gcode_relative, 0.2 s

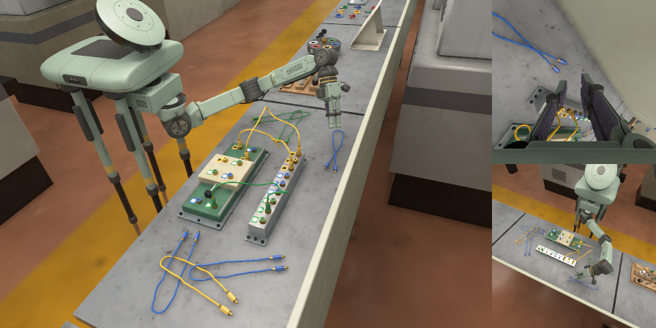R 857 149 180, 28 -47 -84, 60 -59 53, 24. Base. Camera 1076 -946 893, -38 68 -63, 90 42 -9

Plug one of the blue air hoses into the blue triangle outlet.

G91 G1 X2.8 Y-12.5 Z-12.4 A-4.2 B2.8 C6.2 S24.4
